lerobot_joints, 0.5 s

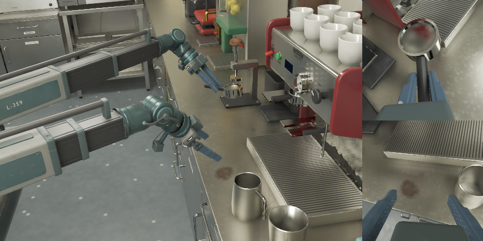R joints -27 45 78 2 -46 20, 664 144 184, 61 33 -72, 20 -94 -26, 80. L joints 38 167 179 43 -78 -95, 775 543 186, 58 -39 -71, -71 -67 -21, 17. Torso joints 748. Camera 479 -788 786, 10 87 -48, 99 -14 -6
{"right_j1.pos": -26.6, "right_j2.pos": 45.4, "right_j3.pos": 77.7, "right_j4.pos": 1.6, "right_j5.pos": -46.2, "right_j6.pos": 20.0, "right_grip.pos": 100, "left_j1.pos": 38.5, "left_j2.pos": 167.4, "left_j3.pos": 179.0, "left_j4.pos": 43.3, "left_j5.pos": -77.6, "left_j6.pos": -95.0, "left_grip.pos": 22, "t1.pos": 747.5}

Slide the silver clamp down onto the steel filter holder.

{"right_j1.pos": -23.1, "right_j2.pos": 79.2, "right_j3.pos": 110.8, "right_j4.pos": 22.3, "right_j5.pos": -41.3, "right_j6.pos": 15.1, "right_grip.pos": 41, "left_j1.pos": 29.9, "left_j2.pos": 153.9, "left_j3.pos": 165.0, "left_j4.pos": 45.8, "left_j5.pos": -72.4, "left_j6.pos": -90.4, "left_grip.pos": 1, "t1.pos": 747.7}
